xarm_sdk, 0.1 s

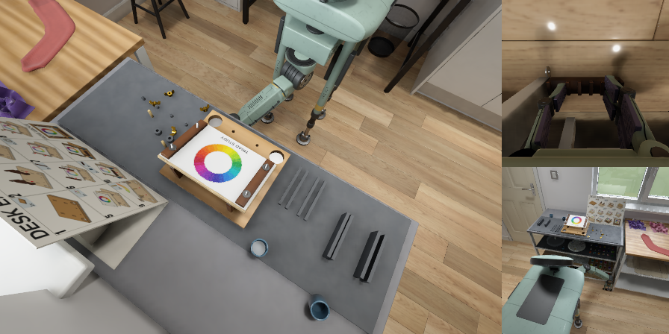R 609 -408 39, 1 0 -100, -3 100 0, 59. Base. Camera 990 241 1375, -34 -18 -92, -57 82 5
arm.set_servo_cartesian([608.9, -408.4, 39.0, 179.9, 0.9, -178.1])
arm.set_gripper_position(417)
base.move(0.0, 0.0, 0.0)

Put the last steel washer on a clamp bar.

arm.set_servo_cartesian([611.7, -397.8, 42.3, 179.9, 0.8, -178.1])
arm.set_gripper_position(353)
base.move(0.2, 0.1, 0.0)
